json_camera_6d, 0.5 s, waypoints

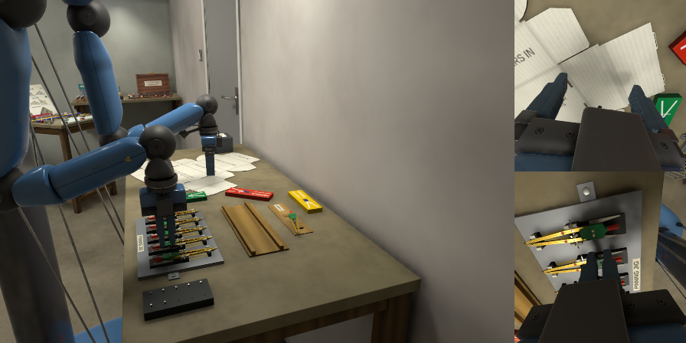R -205 153 805, 1 95 31, -95 11 -31, 11. L -168 -14 1275, 2 95 31, 13 31 -94, 94. Base. Camera 441, -2 -95 -31
{"right": {"position": [-0.205, 0.153, 0.805], "rotation": [0.323, 0.289, -0.901, -0.946, 0.105, -0.305], "gripper": 0.011}, "left": {"position": [-0.168, -0.014, 1.275], "rotation": [0.992, -0.054, 0.114, 0.125, 0.308, -0.943], "gripper": 0.094}, "base": [0.000, 0.000, 0.000]}

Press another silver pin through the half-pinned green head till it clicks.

{"right": {"position": [-0.170, 0.194, 0.648], "rotation": [0.322, 0.288, -0.902, -0.947, 0.112, -0.303], "gripper": 0.011}, "left": {"position": [-0.168, -0.013, 1.275], "rotation": [0.992, -0.054, 0.114, 0.125, 0.308, -0.943], "gripper": 0.094}, "base": [0.000, 0.000, 0.000]}
